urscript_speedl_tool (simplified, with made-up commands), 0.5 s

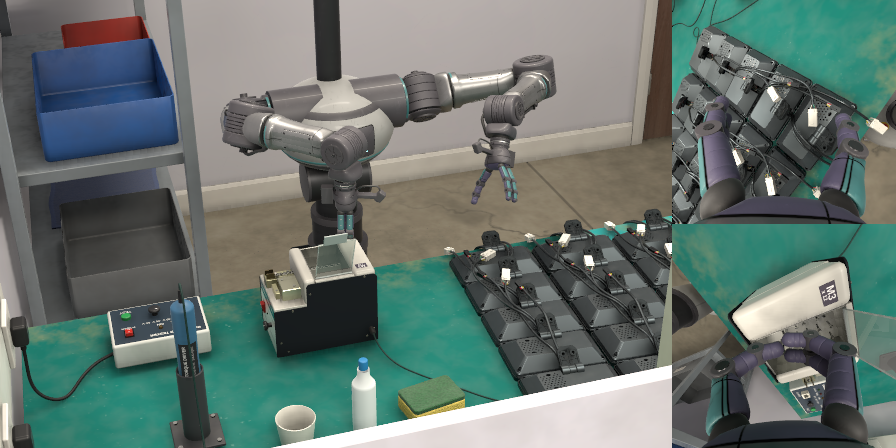R -13 967 1671, 0 100 0, -7 0 -100, 0, tips 0 -6 84, 8 4 84, -8 5 85. L 263 981 1820, -17 77 -62, -61 41 68, 83, tips 0 50 96, 8 -49 97, -8 -49 97. Camera 1912, -2 49 87, 100 3 0

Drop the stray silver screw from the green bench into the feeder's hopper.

right: speedl(in_tool([-0.062, 0.047, 0.034, 0.00, 0.00, -0.56]), a=5)
right: rq_move(255)
right: set_thumb([0.000, 0.000, 0.000])
right: set_index([0.000, 0.000, 0.000])
right: set_middle([0.000, 0.000, 0.000])
left: speedl(in_tool([0.000, 0.000, 0.000, 0.00, 0.00, 0.00]), a=5)
left: rq_move(0)
left: set_thumb([0.000, 0.000, 0.000])
left: set_index([0.000, 0.000, 0.000])
left: set_middle([0.000, 0.000, 0.000])
